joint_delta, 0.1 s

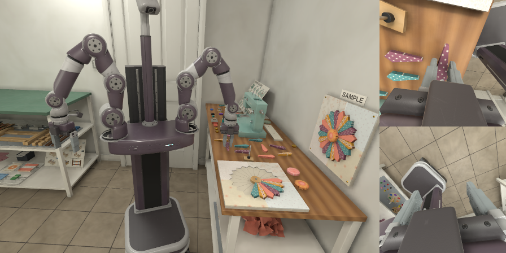R joints 81 -11 20 138 0 32 -48, 92 -393 128, 1 0 -100, -56 -83 0, 94. L joints 72 -4 38 126 -1 21 -91, 129 410 61, -1 0 -100, -35 -94 0, 24. Torso joints 611. Base. Camera 1017 -108 576, -88 29 -38, 30 95 3

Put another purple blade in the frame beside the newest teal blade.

R500500500500500501500500 L393507485484505526802494 B500500500
